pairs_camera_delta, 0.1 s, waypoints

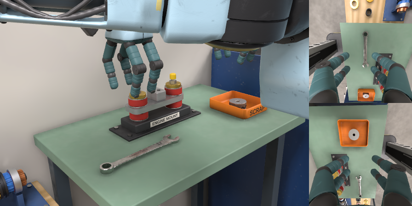R 200 -120 801, 3 94 35, 63 25 -73, 51, tips 19 -33 131, 19 33 131, -19 33 131, -19 -33 131. L -42 -36 596, 4 94 35, -64 -25 73, 50, tips 19 33 131, 19 -33 131, -19 -33 131, -19 33 131. Base. Camera 346, -4 -94 -35

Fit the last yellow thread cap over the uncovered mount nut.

R: position x=+22 y=-2 z=-4 rotation rx=-0.1 ry=+0.3 rz=-0.7 grip=-1 thumb thumb_x=+0 thumb_y=+0 thumb_z=+0 index index_x=+0 index_y=+1 index_z=+0 middle middle_x=+0 middle_y=+0 middle_z=+0 ring ring_x=+0 ring_y=-1 ring_z=+0 | L: position x=-1 y=+0 z=+0 rotation rx=+0.1 ry=-0.5 rz=-0.1 grip=-1 thumb thumb_x=+0 thumb_y=+1 thumb_z=+0 index index_x=+0 index_y=+0 index_z=+0 middle middle_x=+0 middle_y=-1 middle_z=+0 ring ring_x=+0 ring_y=+0 ring_z=+0 | base forward=+0 left=+0 turn_left=+0.0
